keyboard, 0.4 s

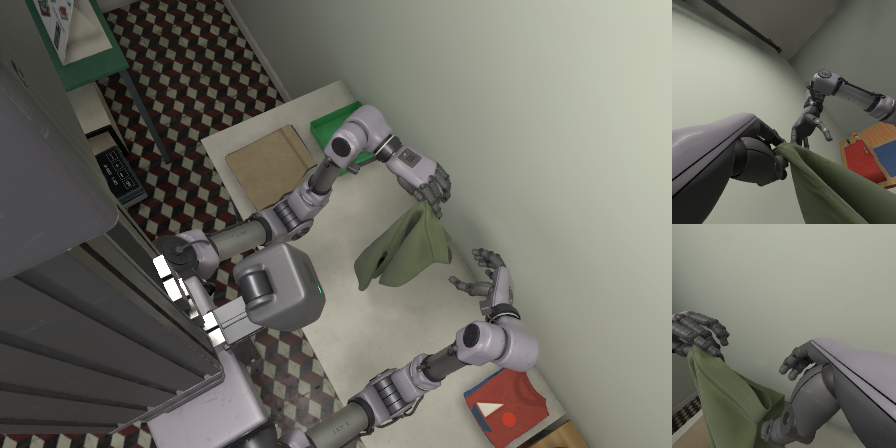R 347 1060 333, -53 64 56, 70 -3 71, 65, tips 15 7 125, 24 86 125, 5 87 125, -14 87 122, -37 88 110. L 261 1020 462, 49 76 -42, -58 64 50, 0, tips 20 -63 115, 23 -80 129, 5 -49 126, -13 -69 121, -33 -70 110. Base. Camera 1641, 5 93 37, 100 -6 0

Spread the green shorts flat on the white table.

R> a14 f13 w15
